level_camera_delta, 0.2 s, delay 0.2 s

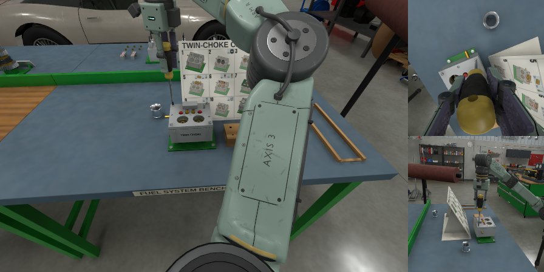R -107 214 517, 0 100 0, 32 0 95, 31. Base. Head 13 45. Camera 1334, 0 70 71, 100 0 0

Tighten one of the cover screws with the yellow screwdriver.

R500497500500502500492
